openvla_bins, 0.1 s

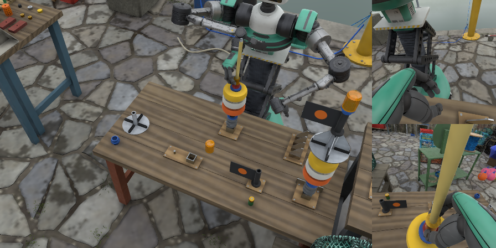R 243 -211 1684, 29 86 43, -80 46 -38, 26, tips 16 26 125, 24 66 125, 6 67 126, -10 43 56, -22 42 51. L 521 -59 1808, 48 56 68, 5 75 -66, 18, tips 15 -30 124, 23 -63 125, 6 -64 125, -10 -40 66, -21 -39 60. Base. Camera 1523, -2 -65 -76

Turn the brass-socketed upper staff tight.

128 128 128 128 103 99 98 128 128 128 128 127 128 128 128 128 128 129 130 128 128 129 128 128 128 128 128 128 48 128 128 128 128 128 128 128 128 128 128 128 128 128 128 128 128 128 128
